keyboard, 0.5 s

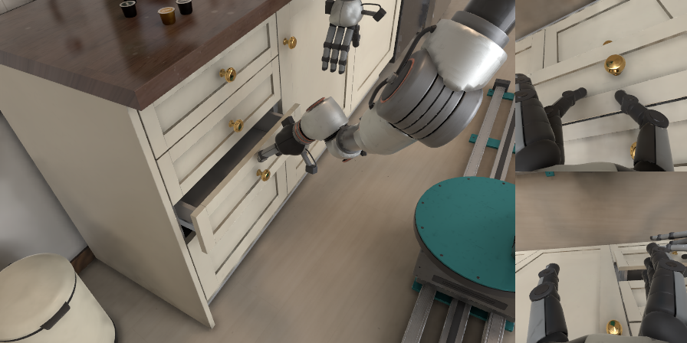R 185 497 976, 0 100 0, -54 0 -84, 126, tips 0 -75 145, 23 74 147, 0 74 147, -23 74 147. L -28 675 790, -54 74 39, -77 -24 -59, 42, tips 0 30 145, 23 -101 131, 0 -30 147, -23 -103 129. Camera 758, -7 68 73, 100 10 0

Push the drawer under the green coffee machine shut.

L> a49 w31 z6 thumb 0 1 0
